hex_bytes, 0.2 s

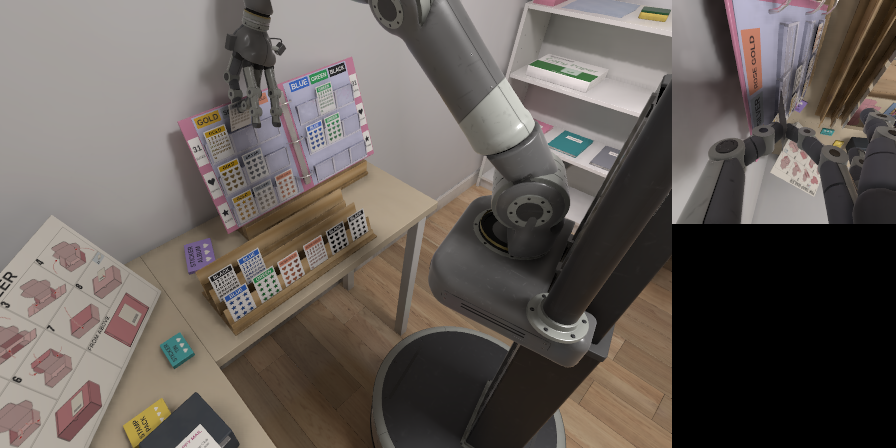R -247 429 897, -34 92 -18, 70 12 -71, 0, tips 0 -12 176, 30 105 171, 0 8 178, -30 106 171. Base. Camera 1558, -2 68 73, 100 3 0

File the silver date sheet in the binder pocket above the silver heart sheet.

81A7FC83D800800800FFF800800800800800800800800800800800800800800800
